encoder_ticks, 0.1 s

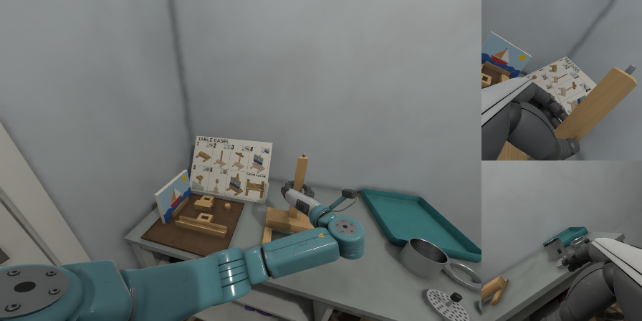R joints -18 20 29 120 100 -49 6, 412 -289 84, 34 90 -27, 94 -32 9, 96, tips 15 -12 123, 21 106 124, 4 106 125. L joints 59 -2 -45 75 -57 -105 157, 677 185 210, 94 32 -14, 33 -94 1, 24, tips 14 -26 124, 20 -65 125, 4 -66 125. Torso joints 201. Base. Head 38 26. Camera 187 56 535, 71 55 -44, 61 -79 0
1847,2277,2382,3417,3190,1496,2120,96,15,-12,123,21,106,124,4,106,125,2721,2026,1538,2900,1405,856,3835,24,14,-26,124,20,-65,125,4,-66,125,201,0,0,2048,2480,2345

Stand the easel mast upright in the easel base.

1847,2277,2383,3417,3190,1496,2120,96,15,-12,123,21,106,124,4,106,125,2719,2031,1524,2892,1416,853,3854,9,17,-53,115,20,-46,118,4,-57,121,201,0,0,2048,2478,2346
